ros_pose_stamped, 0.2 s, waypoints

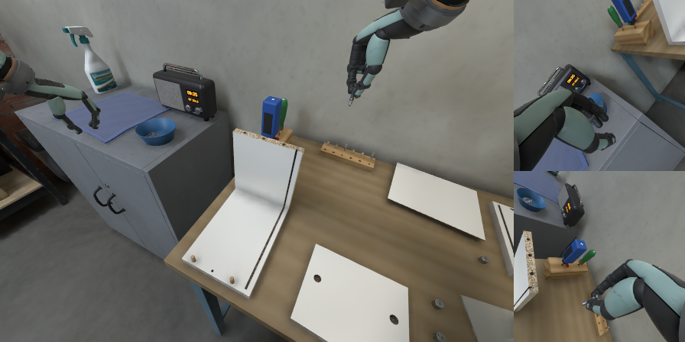R 465 -267 325, 0 -1 -100, 100 -7 0, 0, tips 13 31 104, 14 47 105, 5 37 56. L 668 255 187, 0 0 -100, -66 75 0, 18, tips 13 -24 105, 20 -55 105, 6 -55 105. Base. Head -14 32. Camera 177 -22 442, 71 -20 -68, -24 -97 4
right_pose: {position: {x: 0.4649, y: -0.2672, z: 0.3247}, orientation: {x: 0.731, y: 0.682, z: 0.000, w: 0.003}}
right_gripper: {position: 0.0000}
right_thumb: {thumb_x: 0.0129, thumb_y: 0.0315, thumb_z: 0.1039}
right_index: {index_x: 0.0140, index_y: 0.0468, index_z: 0.1053}
right_middle: {middle_x: 0.0052, middle_y: 0.0372, middle_z: 0.0563}
left_pose: {position: {x: 0.6680, y: 0.2549, z: 0.1874}, orientation: {x: -0.351, y: 0.936, z: 0.001, w: 0.000}}
left_gripper: {position: 0.0178}
left_thumb: {thumb_x: 0.0126, thumb_y: -0.0241, thumb_z: 0.1046}
left_index: {index_x: 0.0197, index_y: -0.0546, index_z: 0.1054}
left_middle: {middle_x: 0.0055, middle_y: -0.0545, middle_z: 0.1050}
base: {forward: 0.0000, left: 0.0000, turn_left: 0.000}
head: {pan: -0.245, tilt: 0.563}

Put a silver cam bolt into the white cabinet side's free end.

right_pose: {position: {x: 0.4269, y: -0.1754, z: 0.3104}, orientation: {x: 0.548, y: 0.837, z: 0.002, w: -0.003}}
right_thumb: {thumb_x: 0.0136, thumb_y: 0.0352, thumb_z: 0.1029}
right_index: {index_x: 0.0138, index_y: 0.0444, index_z: 0.1041}
right_middle: {middle_x: 0.0052, middle_y: 0.0371, middle_z: 0.0562}
left_pose: {position: {x: 0.6685, y: 0.2555, z: 0.1870}, orientation: {x: -0.351, y: 0.936, z: 0.001, w: 0.000}}
left_gripper: {position: 0.0170}
left_thumb: {thumb_x: 0.0129, thumb_y: -0.0243, thumb_z: 0.1041}
left_index: {index_x: 0.0198, index_y: -0.0538, index_z: 0.1049}
left_middle: {middle_x: 0.0055, middle_y: -0.0547, middle_z: 0.1051}
base: {forward: 0.0005, left: 0.0003, turn_left: -0.001}
